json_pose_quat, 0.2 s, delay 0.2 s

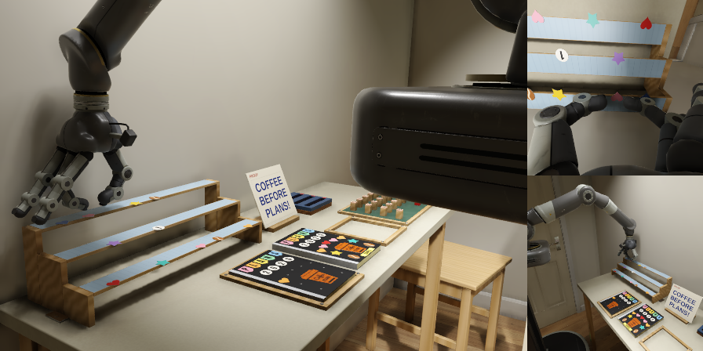R 754 80 157, 4 1 -100, -17 99 1, 24, tips 0 -25 158, 30 124 157, 0 23 161, -30 122 159. Base. Camera -62 492 399, 67 -71 -21, -73 -69 2
{"arm": {"position": [0.754, 0.080, 0.157], "rotation": [0.021, -0.085, 0.996, 0.005], "gripper": 0.024, "thumb": [0.000, -0.025, 0.158], "index": [0.030, 0.124, 0.157], "middle": [0.000, 0.023, 0.161], "ring": [-0.030, 0.122, 0.159]}, "base": [0.000, 0.000, 0.000]}

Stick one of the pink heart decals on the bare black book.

{"arm": {"position": [0.764, 0.087, 0.135], "rotation": [0.026, -0.085, 0.996, 0.004], "middle": [0.000, 0.022, 0.161], "ring": [-0.030, 0.126, 0.156]}}
